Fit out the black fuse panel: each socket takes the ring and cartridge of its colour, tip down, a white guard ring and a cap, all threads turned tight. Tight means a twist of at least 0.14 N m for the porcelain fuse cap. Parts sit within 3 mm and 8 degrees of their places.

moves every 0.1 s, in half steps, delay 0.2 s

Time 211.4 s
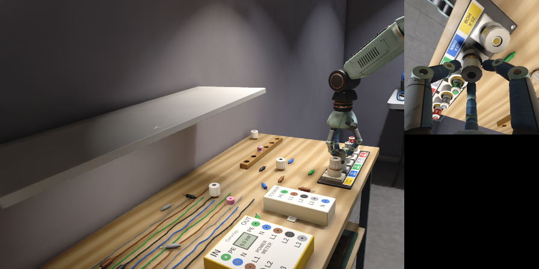C517 R614605504499600499407500537042t500471646i525514646m474514647e650497439

R500500500500384500500
R500500500500386500500
R500500500500386500500
R500500500500384500500
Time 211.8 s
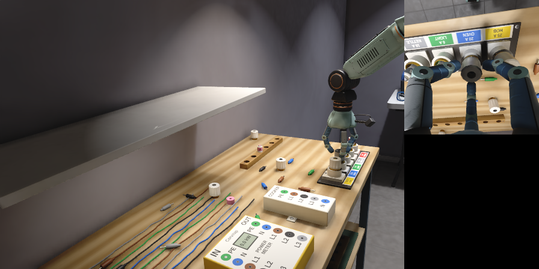C517 R614605504500600499408500462042t500471646i525514646m474514647e649497439

R500500500501386501500
R500500500501386501500
R501500499501392499500
R500500500501432499500
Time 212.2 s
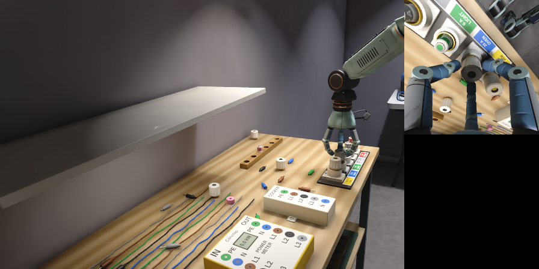C517 R614605504499600500479499402042t500471646i525514646m474514647e650497439

hold
hold
hold
R500500500500504500500t500505500i496498500m505498500
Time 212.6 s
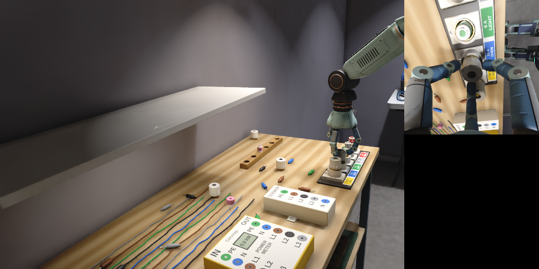C517 R614605504500600500520500402042t500471646i525514646m474514647e650497439

R500500500500506500500
R500500500500508500500m505498500
R500500500500516500500t500505500i496498500m505497500
R500500500500550500500t500501500i499500500m501499499
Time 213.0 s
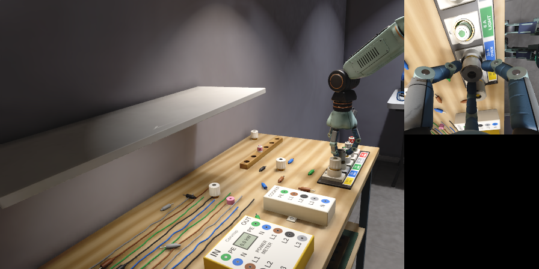C517 R614605504500600500517500401035t500475646i523513646m478513647e650497439

R501500499500588500500t500507497i490495496m510494495
R501500499499606501500t500514493i481490490m518488489
R500500500499610501500t500519491i476487487m524485486
R500500500500610500500i478488487
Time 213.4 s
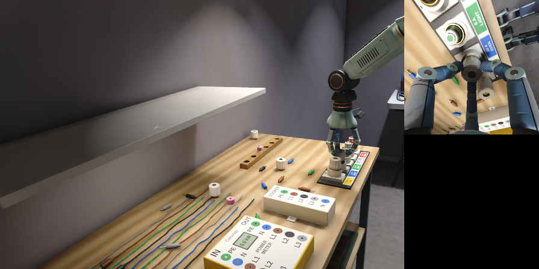C517 R614605504500600500480500402033t500476647i522512646m479512647e650497438

R500498500500610500500m523487487
R500498500500610500500
R500498500500612500500
R500498500500610500500
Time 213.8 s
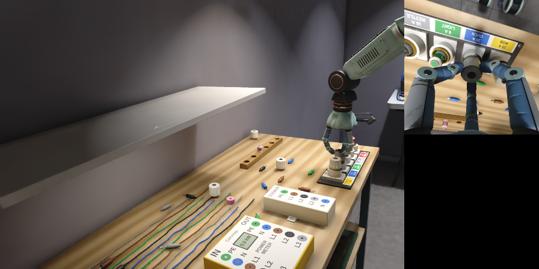C517 R614606504500600500415500448030t500477646i520511645m480511646e650497439

R500498500500608500500
R500498500500610500500
R500498500500612503500
R500498500501610501500
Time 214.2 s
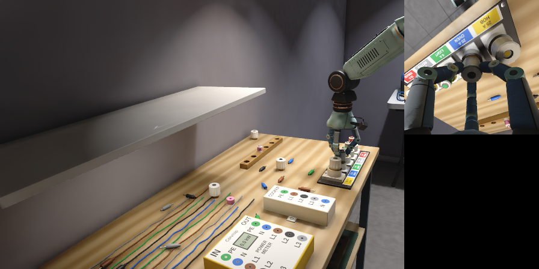C517 R614606504500600500407500537030t500477646i520511645m480512646e649497439

R500498500500610500500
R500498500500612500500
R500498500501612501500
R500498500501610501500
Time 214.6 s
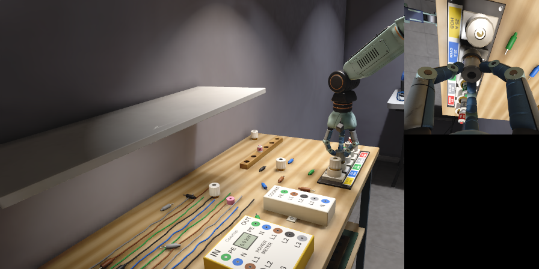C517 R614606504500600500465500594030t500477646i520511645m480512646e649497439

R500498500499608501500
R500498500499610501500
R500498500500610500500
R500498500500612500500
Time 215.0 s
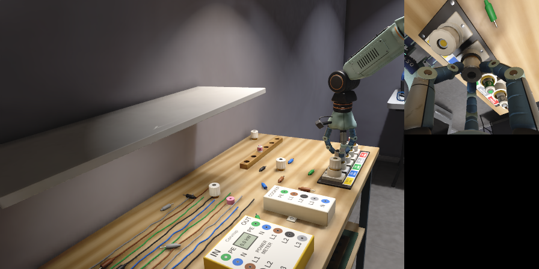C517 R614606504500600500545500589030t500477646i520511645m480512646e649497439

R500498500500610500500
R500498500500608500500
R500498500500610500500
R500498500500610500500
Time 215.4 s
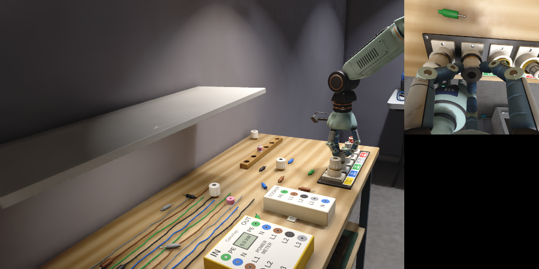C517 R614606504500600499597500526030t500477646i520511645m480512646e649497439

R500498500501606499500
R500498500501592499500m522486487
R500498500501572501500
R500498500500542500500
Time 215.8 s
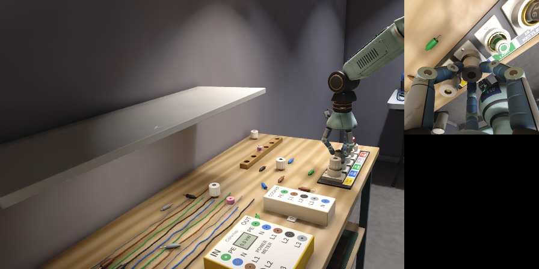C517 R614606504500600500586499449030t500477646i520511646m480512646e649497439

hold
R500498500500502500500
hold
Rt500514494i484490492m517489491
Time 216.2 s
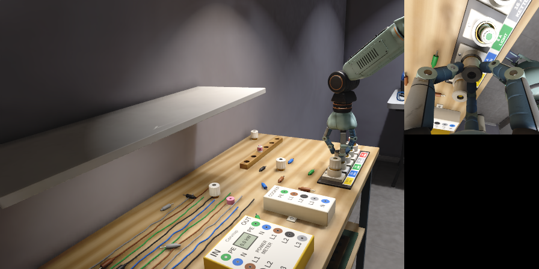C517 R614606504500600500570500428030t500477646i520511645m480511646e649497439

R500498500500496500500t500505498i494497498m506496498
R500498500500494500500t500499500i501501500m499501500
R500498500500492500500t500497500i503501500m498502500
R500500500500484500500t500496500i503501500m497502500
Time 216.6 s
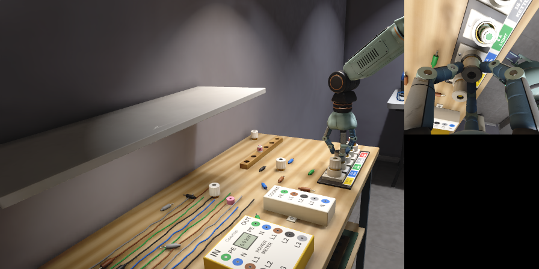C517 R614606504500600500571500429031t500477646i520512646m480511646e649497439

R500500500500446500500
R500500500500408500500m498501500
R500500500500390500500t500499500i502501500m498501500
R499500499500386500500t500499500
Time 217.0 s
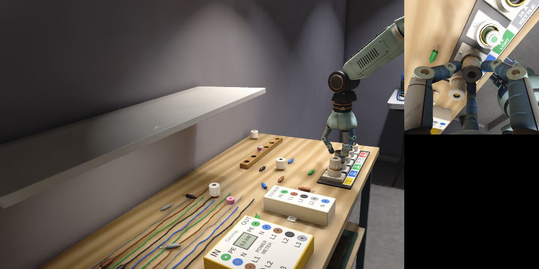C517 R614606504500600500589500454038t500472646i523513646m476513646e649497439

R499500499500384500500m499501500
R500500500500384500500t500499500
R501500501500384500500
R500500500499384499500
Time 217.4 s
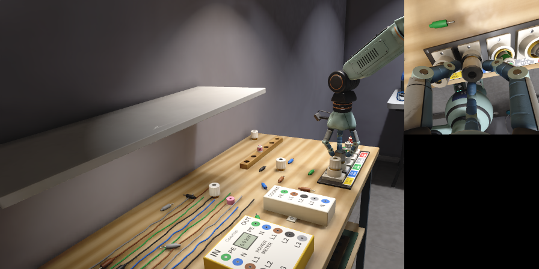C517 R613606504500600500593500537042t500471646i525514646m475514646e649497439

R500500500499384499500
R500500500499384501500
R500500500499384501500
R500500500500384500500
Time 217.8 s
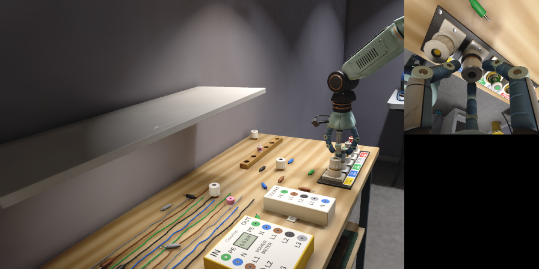C517 R613606504501600499531501595042t500471646i525514646m475515647e649497439

R500500500500384500500
R500500500500386500500
R500500500500384500500
R500500500500384500500
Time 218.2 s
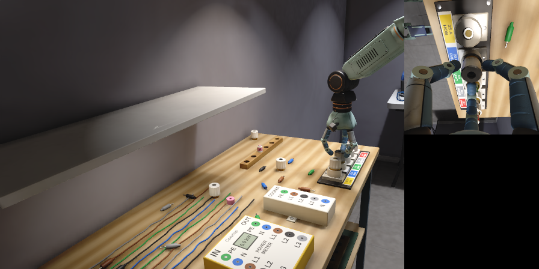C517 R614606504500600499448501585042t500471646i525514646m475515647e649497439

R500500500500384500500
R500500500500384500500
R500500500500386500500
R500500500500384500500
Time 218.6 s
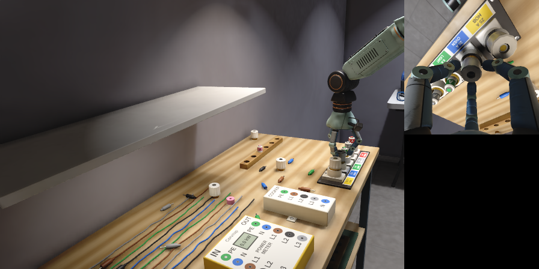C517 R613606504500600500401500515042t500471646i525514646m475515647e649497439

R500500500500386500500
R500500500500386500500
R500500500500384500500
R500500500500384500500
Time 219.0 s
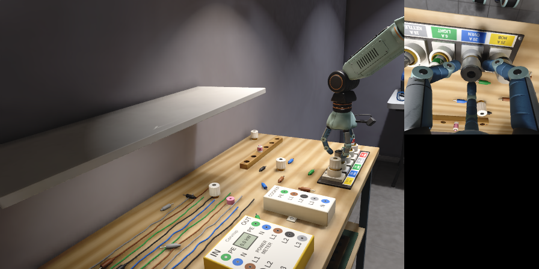C517 R613606504500600500425500434042t500471646i525514646m475515647e649497439

R500500500500386500500
R500500500500392500500
R500500500500434500500
R500500500500476500500
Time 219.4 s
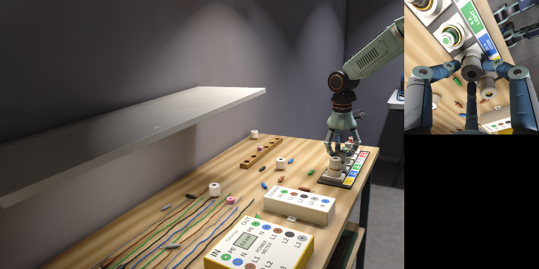C517 R613606504500600500502500400042t500471646i525514646m475515647e649497439

hold
hold
R500500500500504500500t500504500i497498500m504498500
R500500500500508500500
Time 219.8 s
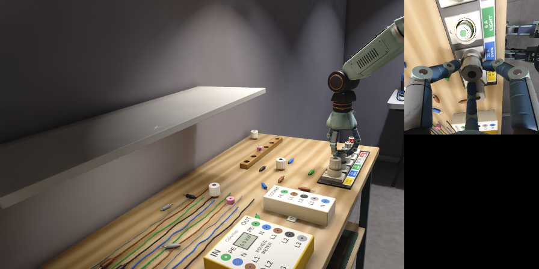C517 R613606504500600500522500402042t500471646i525514646m475515647e649497439

R500500500500510500500t500504500i497498500m504498500
R500500500500516500500t500504500i497498500m504497500
R500500500500550500500t500504500i501501500m504497500
R500500500500588500500t500502499i496499499m504498498
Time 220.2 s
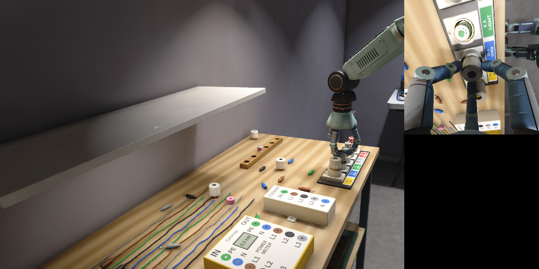C517 R613606504500600500516500401035t500475646i523513646m478513647e649497439

R501502499501606499500t500509496i486493494m512492494
R501502499501608499500t500517492i478488489m520487488
R501500499500610500500t500519491i477487487m523486486
R500500500500612500500i478488488m522487487
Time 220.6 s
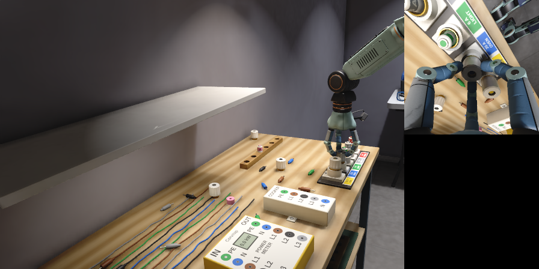C517 R613606504501600500453501412031t500476646i521512646m480512646e649497439

R500500500500610500500
R501500499500610500500
R501500499500608500500
R501500499500610500500
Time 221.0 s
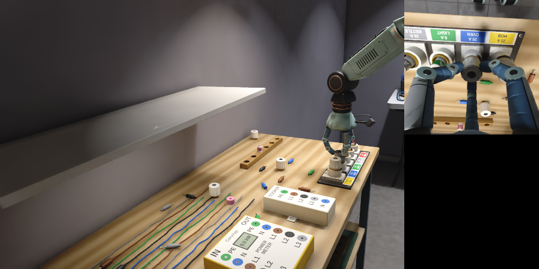C517 R614607504501600500403501476030t500477646i521511645m481512646e649497439

R500500497500610500500
R499500499500610500500
R499500499500610500500
R499498499500610500500
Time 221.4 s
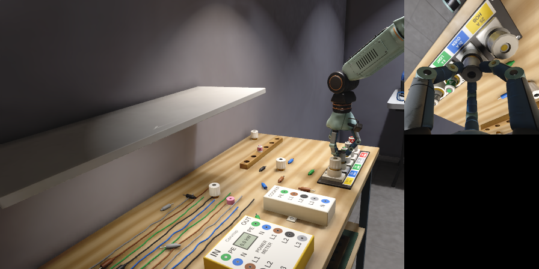C517 R614607504501600500417501555030t500477646i520511645m481512646e649497440

R499498499500610500500
R499500499501610501500
R499500499501610501500
R499498499500610500500
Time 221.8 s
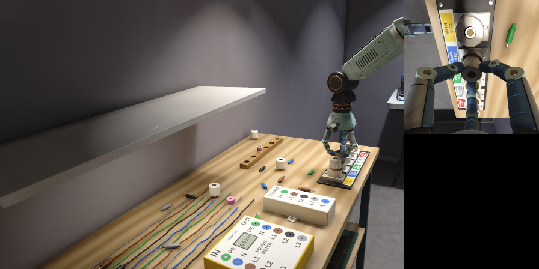C517 R614607504501600499484501599030t500477646i520511645m481512646e649497439

R497500500500610500500m521485487
R497500500500608500500
R499498499500592500500
R497498500500572500500
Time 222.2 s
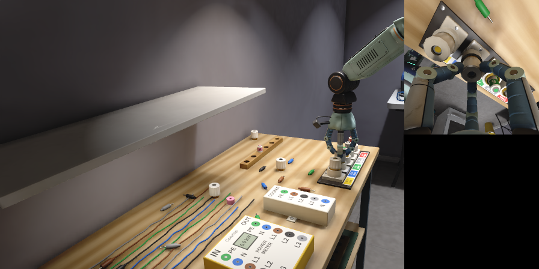C517 R614607504500600499562500579030t500477646i520511645m481512646e649497439

R499498501501556501500
R499498501501546501500
R499498501500540500500
R499498501500538500500i477490488m519484488
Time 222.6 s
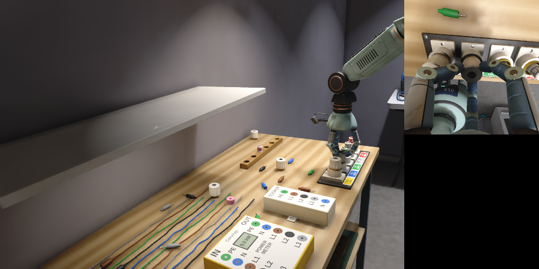C517 R614607503500600500593500538030t500477646i521510645m482512646e649497439

R499498501500530500500
R499498501500520500500i476492488m518482488
R499498501500514500500
R499498501501514501500
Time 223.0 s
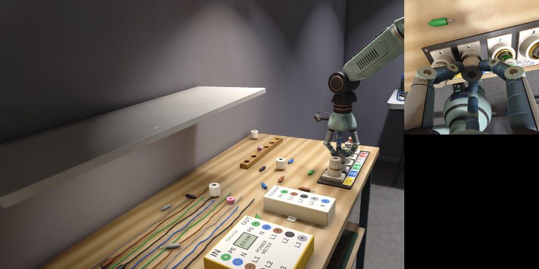C517 R614607503500600499599500514030t500477646i522509645m483513645e649497439

R499498501501514501500i475493488m517481488
R499498501500514500500
R499498501500514500500i474494488m516480488
R499498501500514500500
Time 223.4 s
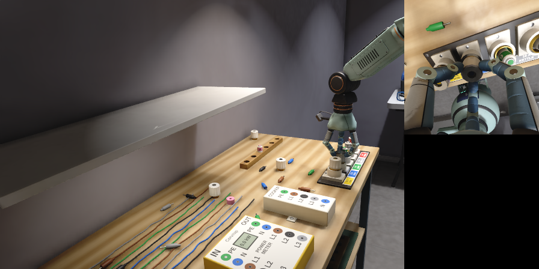C517 R614607503500600500600500504030t500477646i522509645m483513645e649497439

R500500500500496500500
R500500500500490500500i474495488m515479488
hold
hold
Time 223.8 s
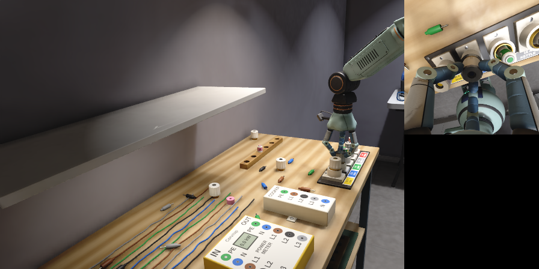C517 R614607503500600500600500502029t500477645i522509645m483513645e649497439

hold
R500500500500498500500t500509496i487496495m509491495
R500500500500494500500t500501500i499500500m501500500
R500500500500494500500t500498500i502501500m498501500
R500500500500494500500t500496500i503502500m497501500
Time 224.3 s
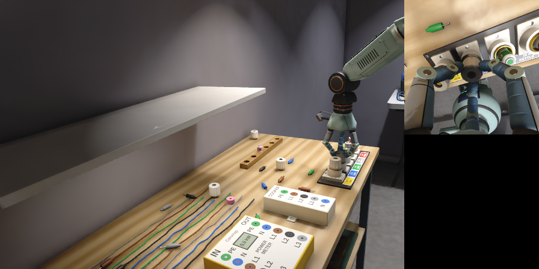C517 R614607503500600500600500506031t500476646i522509646m482514646e649497439

R500498500t500494500i504504500m493502500
R500492500t500493500i505505500m492502500
R500472500500502500500t500496501i503504501
R500450500500504500500
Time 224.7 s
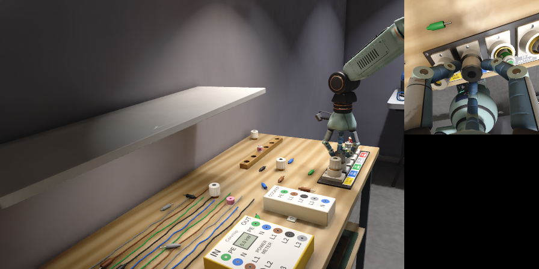C517 R614606503500600500600500509043t500470646i527513646m476516646e649497439

R500430500500510500500m499500501
R499420501500516500500i499501500
R500438500500518500500
R501462499500514500500
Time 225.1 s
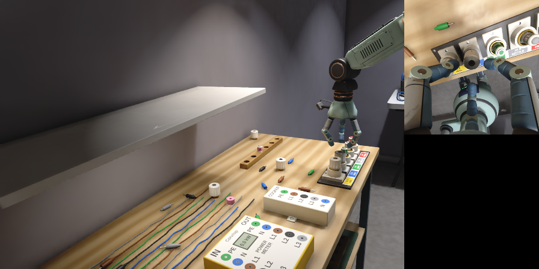C517 R614592504500600500600500502048t500468647i528515647m472517647e653495433

R501484499499508499500
hold
hold
hold
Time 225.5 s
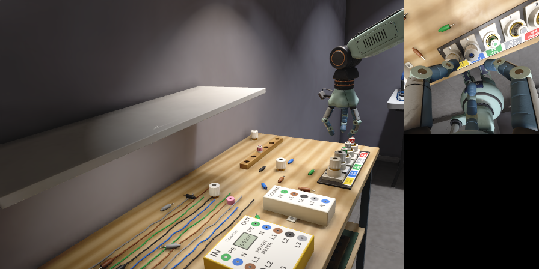C517 R614587503500600500600500495048t500468647i528516647m473516647e654495432

hold
B500498500
B500494500
B500490500
B500486500
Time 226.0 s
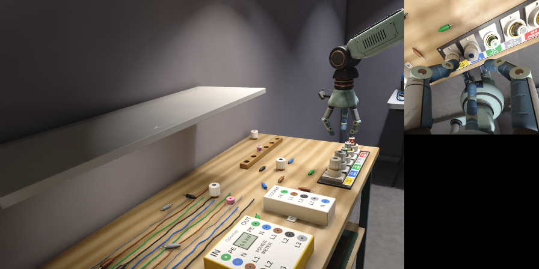C517 R614587504500600500600500495048t500468647i528516647m473516647e654495433

B500482500
B500478500
B499474500
B499471500
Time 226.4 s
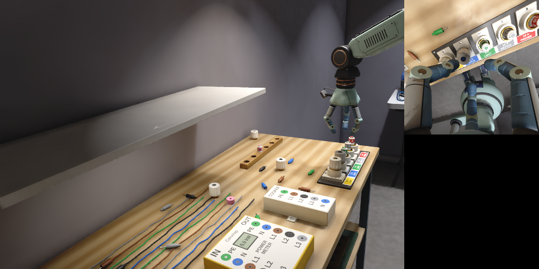C517 R618587509500600500600500495048t500468647i528516647m473516647e657495436

B500469500
B500468500
B500466500
B499464500
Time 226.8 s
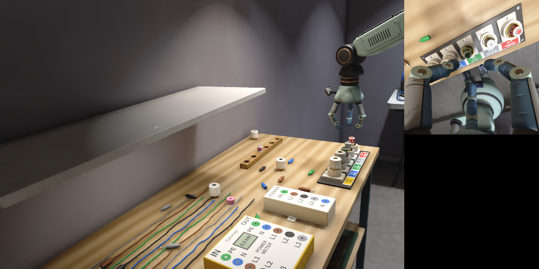C517 R627587521500600500600500495048t500468647i528516647m473516647e667495449

B499463500
B499462500
B500462500
R500500500 B500462500
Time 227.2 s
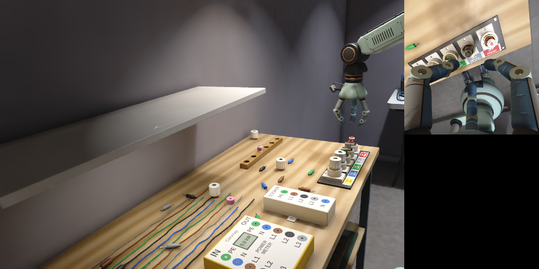C517 R637587533500600500600500495048t500468647i528516647m473516647e677495462

B500463500
B499465500
B499467500
B500470500
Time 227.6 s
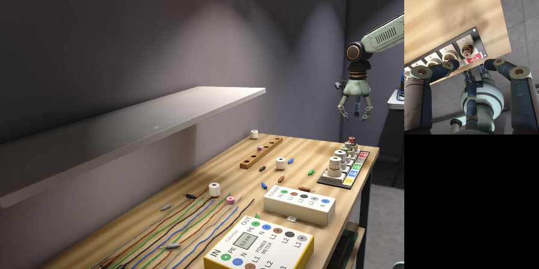C517 R646587545500600500600500495048t500468647i528516647m473516647e685495471

B500472500
B500475500
B500478500
B500482500
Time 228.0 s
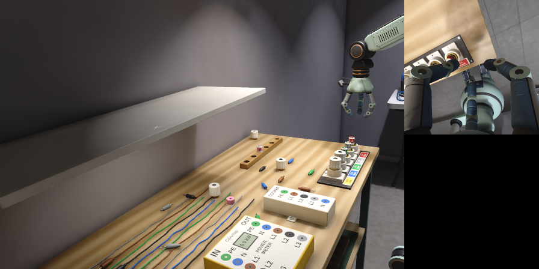C517 R654587555500600500600500495048t500468647i528516647m473516647e693495482

B500485500
B500489500
B499494500
hold
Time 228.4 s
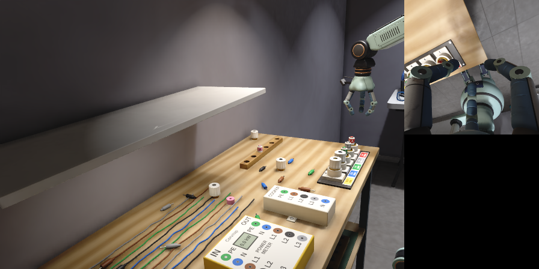C517 R659587562500600500600500495048t500468647i528516647m473516647e699495490

hold
hold
hold
hold
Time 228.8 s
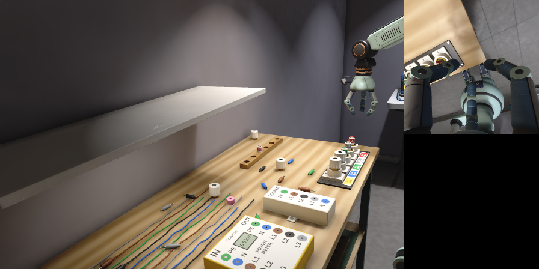C517 R659587561500600500600500495048t500468647i528516647m473516647e699495490

hold
R480504511501488504500t500497500i502501500m497501500
R457508522503476506500
R443510531504470507500
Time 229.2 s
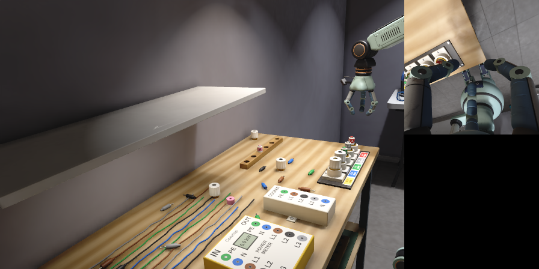C517 R659587562500600500600500496048t500468647i528516647m473516647e699495490

R439510535506466511500
R438512534507466513500
R438512534508466511500
R436512535510466510500
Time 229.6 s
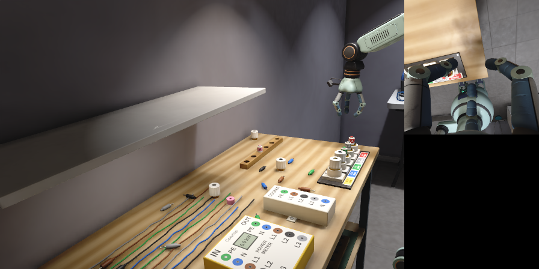C517 R645590570492600503597507523053t500465647i529517647m470517647e694498498

R435512536510466510500
R435512536510466510500
R435510536511466511500
R433510535513466510500
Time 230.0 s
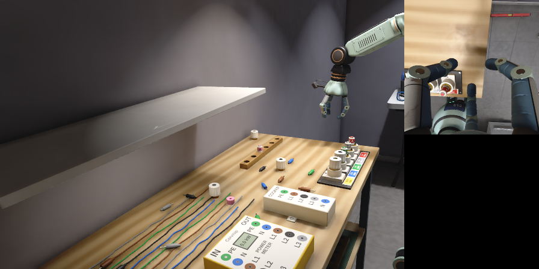C517 R630593578484599506587511548053t500465647i529517647m470518647e688501506

R435512533513468510500
R435514536514468511500
R433512538515468510500
R432512536517468509500
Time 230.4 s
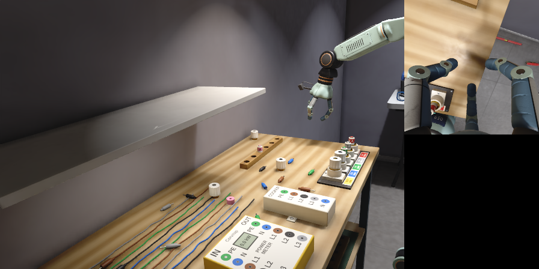C517 R616595586475596510572511569053t500465647i529517647m470518647e681506513

R432512536517468509500
R432514536518468510500
R432514536518470510500
R433512535520470509500
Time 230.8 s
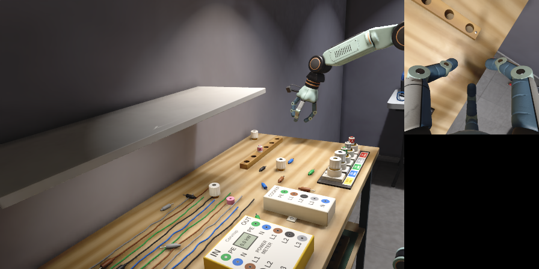C517 R600598594466593515552505585053t500465647i529517647m470518647e674513520

R433512538521470510500
R432514539523472509500
R432514536523472509500
R432512536523472509500
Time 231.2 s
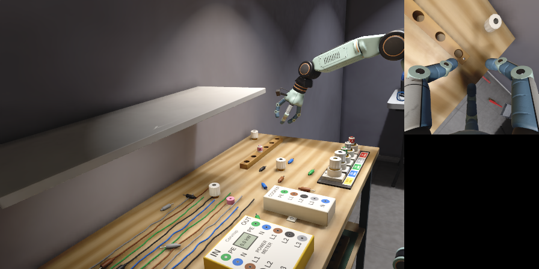C517 R587600602458589519534496594053t500465647i529517647m470517647e669519525

R433512538525474509500
R430516538525476509500
R429520539525476509500
R440524531520482506500
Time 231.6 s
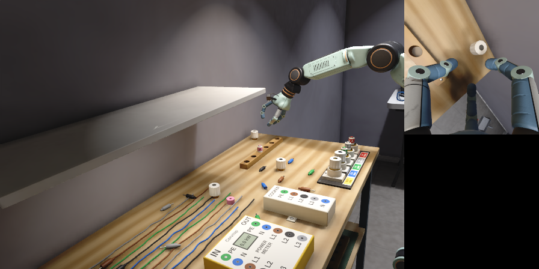C517 R570603611448581526513478597053t500465647i529517647m470517647e660533532

R457524522513490504500
R479516510506496503500
hold
R500498500501500501500
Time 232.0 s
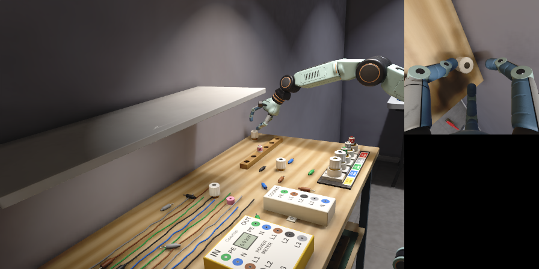C517 R560608616443577528504468595053t500465647i529517647m470517647e655543536

hold
R499502501
R493512504
R486522508
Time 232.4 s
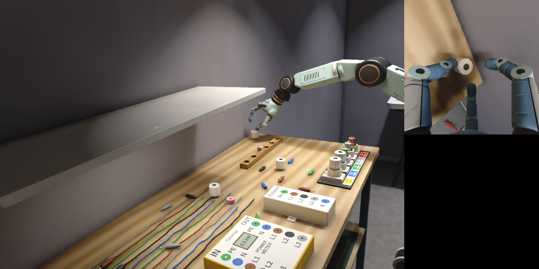C517 R560608616443577529504468595053t500465647i529517647m470517647e655543536

R482526510
R483524508
R489518506
R491512503
